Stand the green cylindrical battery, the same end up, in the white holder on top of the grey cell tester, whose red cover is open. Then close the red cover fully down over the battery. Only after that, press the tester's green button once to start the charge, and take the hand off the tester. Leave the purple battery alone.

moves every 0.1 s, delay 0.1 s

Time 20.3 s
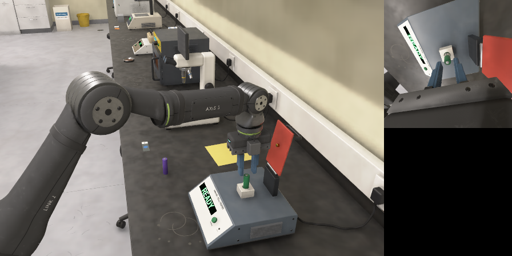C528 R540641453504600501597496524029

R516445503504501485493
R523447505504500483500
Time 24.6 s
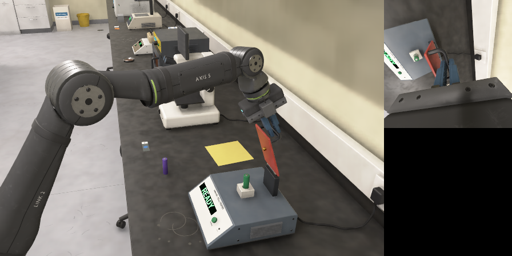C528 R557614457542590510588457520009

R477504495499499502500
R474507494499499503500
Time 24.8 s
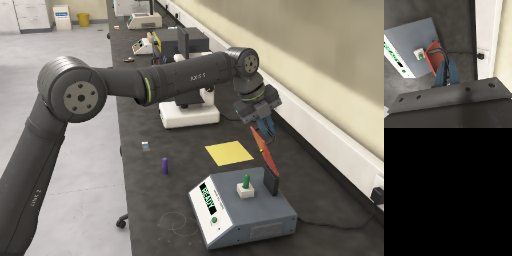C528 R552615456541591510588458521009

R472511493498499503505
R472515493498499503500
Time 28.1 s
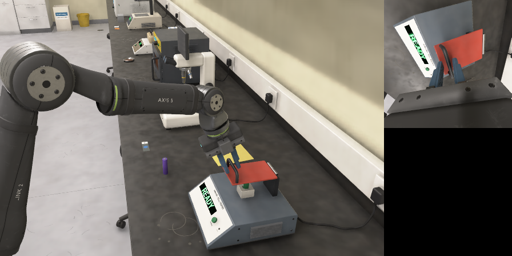C528 R528638450533594508591466522024

R485489491500500500494
R479502484
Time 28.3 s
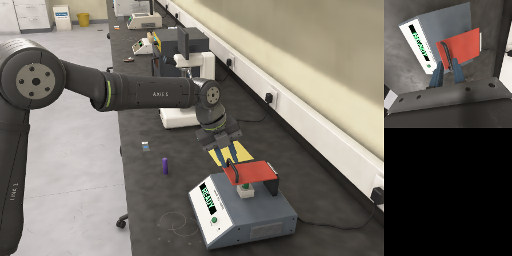C528 R526633449533594508591466522024

R475517479500500500487
R475531476
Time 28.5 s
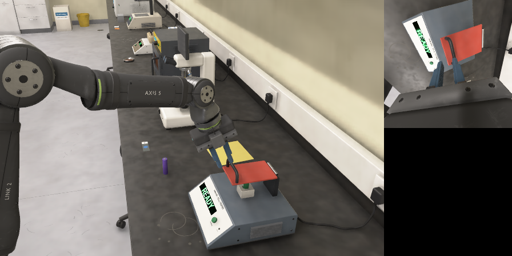C528 R522633446534594508591465522017

R479541477500500501496
R481545477
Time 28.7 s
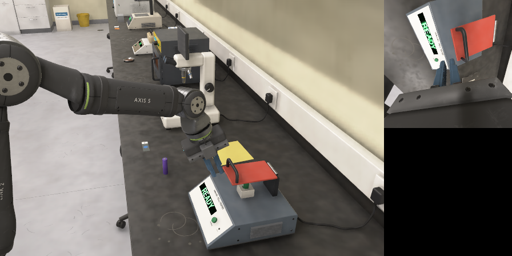C528 R516639441534594508591465522011

R483545478500500500495
R489542483
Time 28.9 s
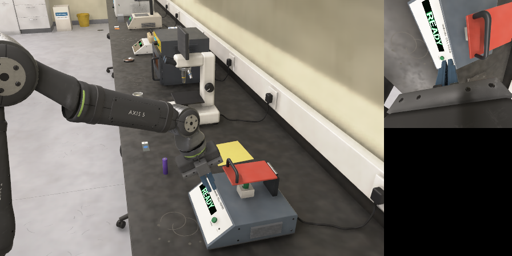C528 R512649436533594508591466522003

R497539488
R504530494
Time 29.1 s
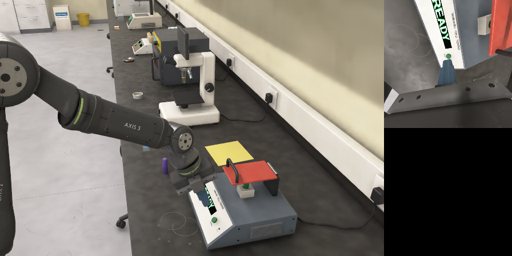C528 R510658432534594508591465522000

R507520499
R506510501
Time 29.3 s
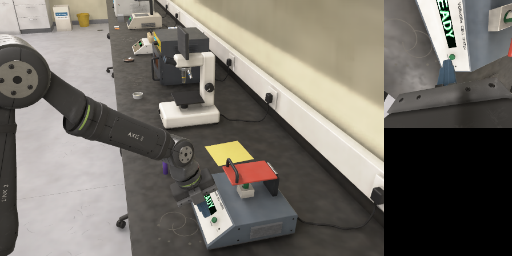C528 R510664430533594508591465522000

hold
hold
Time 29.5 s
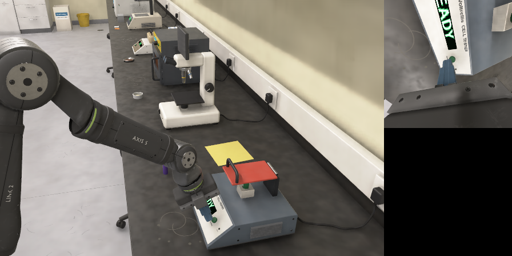C528 R512667430533594508591466522000

R500500500
hold
R501502500
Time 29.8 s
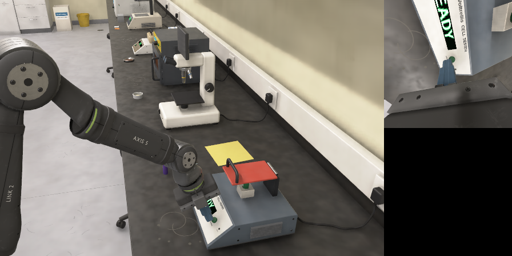C528 R512667430534594508591465522000

R503504501
R504505501
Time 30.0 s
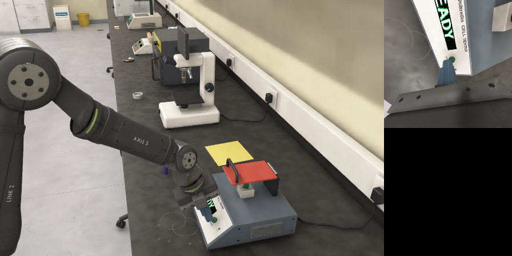C528 R512668430533594508591465522000

R504505501
R503504501
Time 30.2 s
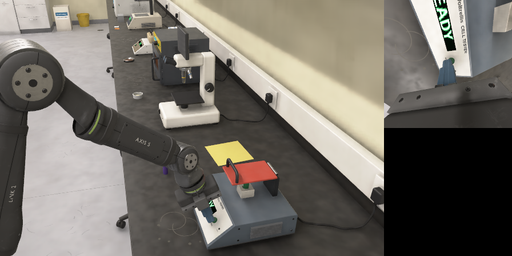C528 R513669431533594508591466522000

R503504501
R503503501
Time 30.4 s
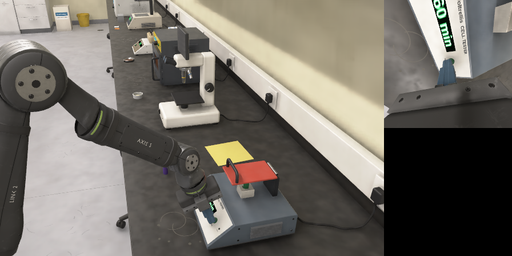C528 R513669431534594508591465522000

R500500500
hold
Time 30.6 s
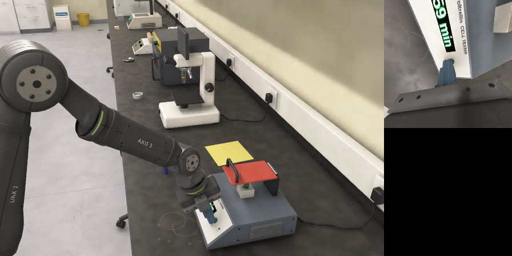C528 R514670431533594508591466522000

hold
hold
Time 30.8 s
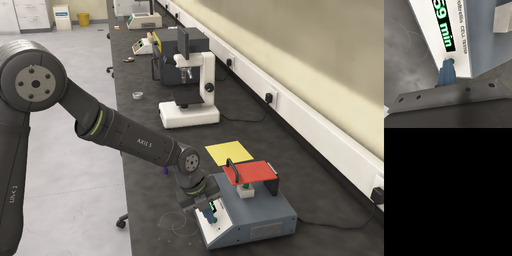C528 R513669431534594508591465522000

hold
hold
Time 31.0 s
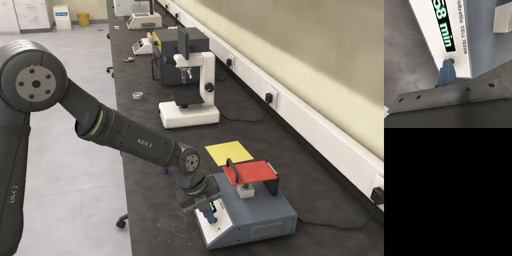C528 R513669431534594508591465522000

R493489499
R486476497500500500526
R484462496
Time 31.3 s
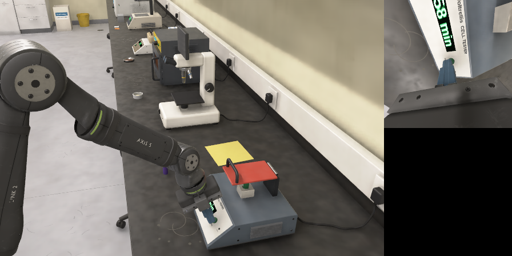C528 R512668431533594508591466522000

R486453497500500501540
R489449498500500501540
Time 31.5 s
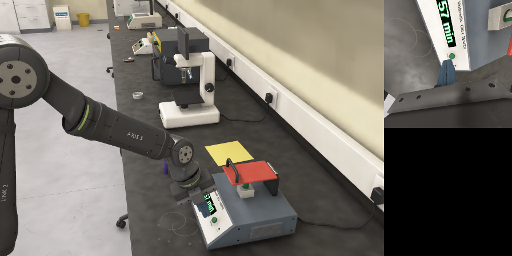C528 R509660430534594508591465522010

R491453498499500500528
R493463498
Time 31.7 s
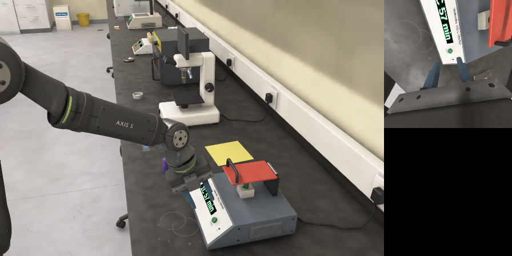C528 R507649429533594509591466522050

R496475499
R499489500
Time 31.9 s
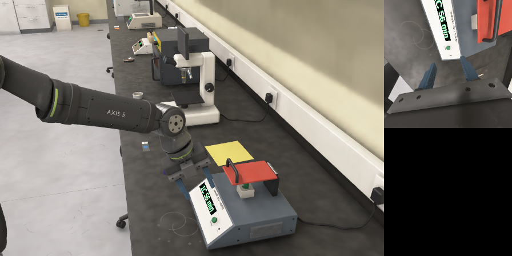C528 R505640429534594508591465522060

hold
hold
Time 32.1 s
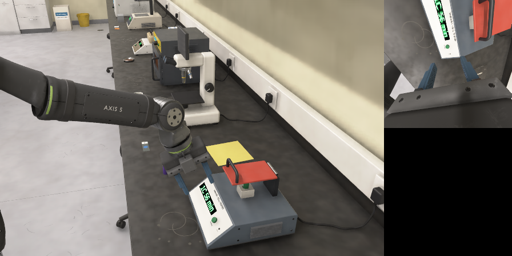C528 R504638429533594508591466522060

hold
hold
hold
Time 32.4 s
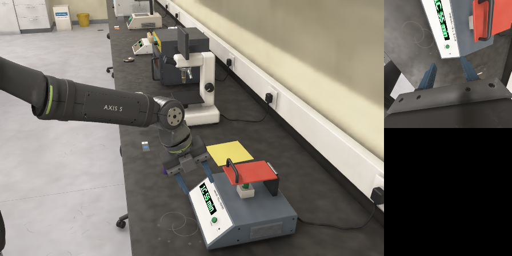C528 R504638429533594508591466522060

hold
hold
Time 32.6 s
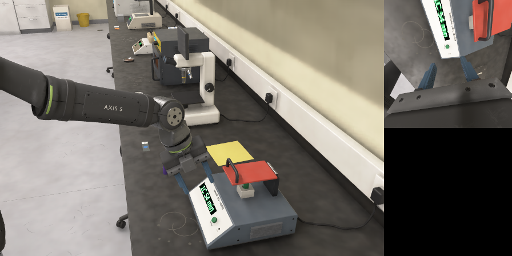C528 R505638429533594508591466522060

hold
hold
hold
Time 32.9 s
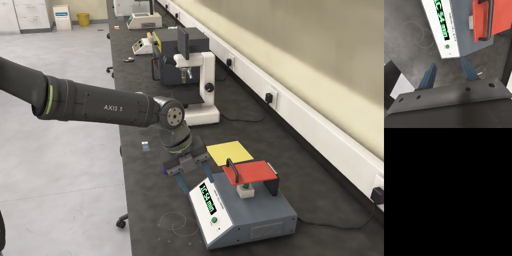C528 R505638429533594508591466522060

hold
hold
hold
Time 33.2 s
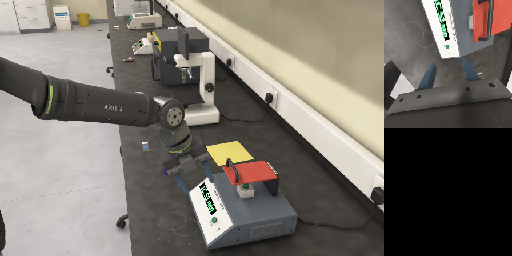C528 R505638429533594508591466522060

hold
hold
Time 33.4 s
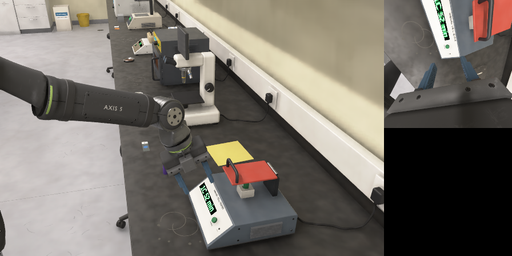C528 R505638429533594508591466522060

done
